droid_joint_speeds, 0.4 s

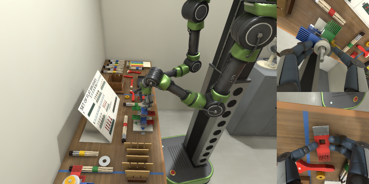R joints -9 -19 105 -39 -93 -79, 325 -252 10, 0 0 -100, 3 100 0, 25, tips 0 -21 128, 12 21 131, -12 22 130. L joints -21 -1 119 30 -90 136, 427 26 193, 0 0 -100, 29 -96 0, 53, tips 0 36 145, 12 -35 147, -12 -35 147. Torso joints 723. Base. Camera 640 737 808, -19 -79 -59, -98 21 4

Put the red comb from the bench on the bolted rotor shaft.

[0.00, 0.00, 0.02, 0.00, -0.01, -0.01, 0.92, 0.000, 0.000, 0.000, 0.000, 0.000, 0.000, 0.000, 0.000, 0.000, 0.01, 0.00, 0.01, 0.00, -0.01, 0.00, 0.57, 0.000, 0.000, 0.000, 0.000, 0.000, 0.000, 0.000, 0.000, 0.000, 0.000, 0.000, 0.000, 0.000]
